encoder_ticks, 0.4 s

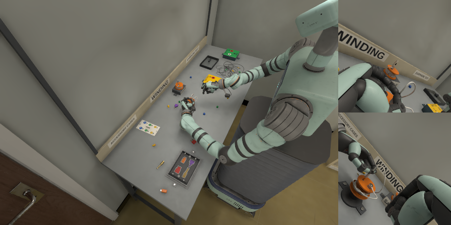R joints 24 34 -52 121 8 -76 80, 441 -71 92, 41 11 -91, 87 24 42, 0, tips 18 37 68, 15 39 104, 5 37 63. L joints 20 13 -20 76 116 -46 10, 488 9 82, -15 -98 -10, -99 14 3, 0, tips 15 -32 91, 16 -44 91, 6 -37 56. Torso joints 297. Base. Camera 163 737 906, 36 -52 -77, -85 -53 -3
2323,2438,1458,3424,2134,1189,2962,0,18,37,68,15,39,104,5,37,63,2280,2201,1820,2908,3371,1522,2163,0,15,-32,91,16,-44,91,6,-37,56,297,0,0,2048

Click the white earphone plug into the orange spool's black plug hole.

2323,2438,1459,3424,2134,1189,2962,0,19,38,68,14,39,104,5,37,63,2281,2196,1824,2894,3377,1516,2152,0,15,-36,89,17,-39,88,6,-38,54,297,0,0,2048
